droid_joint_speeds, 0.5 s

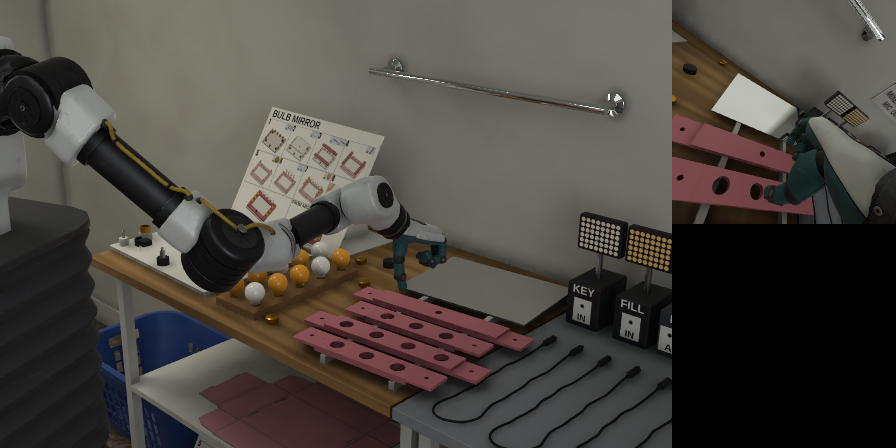R joints 6 49 82 25 -48 33, 481 -596 122, 14 -8 -99, 86 -49 16, 42, tips 15 4 125, 16 78 111, 6 44 75, -10 40 67, -21 39 60. Torso joints 399. Base. Camera -1007 -1099 779, 86 39 -34, 41 -91 -1

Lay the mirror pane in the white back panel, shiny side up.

[0.07, -0.08, -0.10, -0.06, 0.02, -0.04, 0.78, 0.002, 0.036, -0.034, 0.001, -0.015, 0.001, 0.000, 0.000, 0.000, 0.000, 0.000, 0.000, 0.000, 0.000, 0.000, 0.000, 0.000, 0.000, 0.000]
